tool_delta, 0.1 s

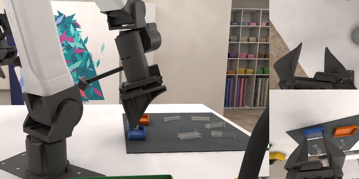R -5 161 530, 29 96 0, -3 1 100, 49. L -359 65 705, 45 87 -22, -62 12 -77, 75. Camera 1109, 0 16 99, 100 -1 0

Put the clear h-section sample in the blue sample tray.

R497501502499498500496
